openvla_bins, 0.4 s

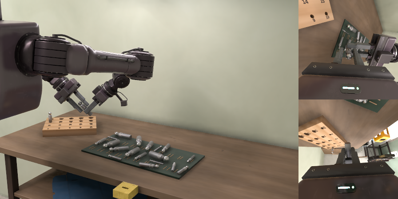R -267 46 1538, -71 65 27, -14 25 -96, 17. L -288 32 1538, 69 72 9, 71 -65 -27, 31. Base. Camera 586, 2 -97 -25

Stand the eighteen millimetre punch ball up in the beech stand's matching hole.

128 128 128 128 128 128 64 128 128 128 128 128 128 0 128 128 128
